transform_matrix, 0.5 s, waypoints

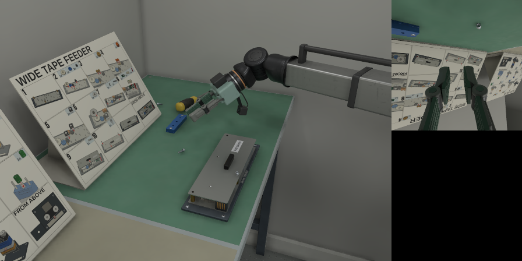R 903 -176 94, 65 54 -53, -63 77 1, 19. Base. Camera 578 673 561, 30 -81 -50, -94 -35 0
matrix: -0.418 -0.634 0.650 0.903 -0.332 0.773 0.541 -0.176 -0.846 0.010 -0.534 0.094; gripper: 0.019
base: 0.000 0.000 0.000

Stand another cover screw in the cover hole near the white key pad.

matrix: -0.621 -0.531 0.576 1.013 -0.385 0.847 0.365 -0.272 -0.682 0.005 -0.731 0.091
